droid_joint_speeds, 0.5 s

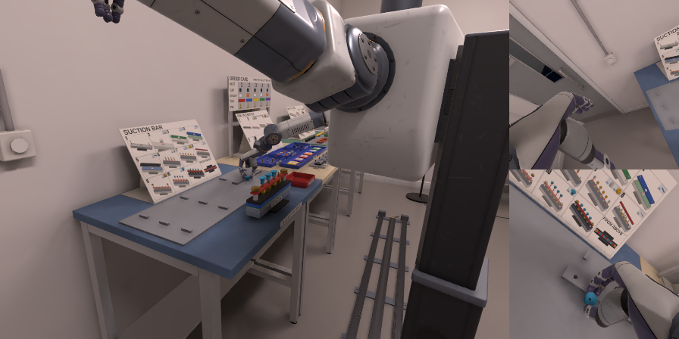R joints 70 45 -95 78 54 -35 41, 666 -264 884, 2 0 -100, 98 19 2, 20, tips 15 30 125, 23 64 126, 6 65 125, -10 40 61, -22 40 55. L joints 157 73 -101 122 98 -115 70, 353 353 1378, 0 0 -100, -88 -48 0, 96, tips 15 12 123, 21 -106 124, 4 -106 125, -13 -107 122, -28 -104 102. Torso joints 784. Base. Camera -115 624 1257, 62 -74 -28, -77 -64 1

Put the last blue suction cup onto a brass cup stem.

[0.11, 0.33, 0.01, 0.79, -0.30, -0.37, 0.45, 0.95, 0.000, 0.000, 0.000, 0.000, 0.000, 0.000, 0.000, 0.000, 0.000, 0.000, 0.000, 0.000, 0.000, 0.000, 0.000, 0.00, 0.00, 0.00, 0.00, 0.00, 0.00, 0.00, 0.00, 0.000, 0.000, 0.000, 0.000, 0.000, 0.000, 0.000, 0.000, 0.000, 0.000, 0.000, 0.000, 0.000, 0.000, 0.000, -0.001, 0.000, 0.000, 0.000]
